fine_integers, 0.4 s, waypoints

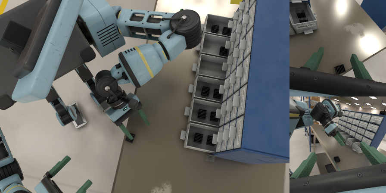R 498 -73 196, -25 97 -7, 88 26 41, 110. L 480 164 125, 76 8 -64, 14 -99 5, 67. Camera 599 105 1012, -22 16 -96, 54 84 1
49766,-7273,19589,-7873,-16368,-12950,11000,47954,16390,12453,-28219,-2292,-13265,6700

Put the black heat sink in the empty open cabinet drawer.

49763,-7270,19585,-7871,-16369,-12948,11000,48859,15360,10331,-29741,4007,-13511,6700
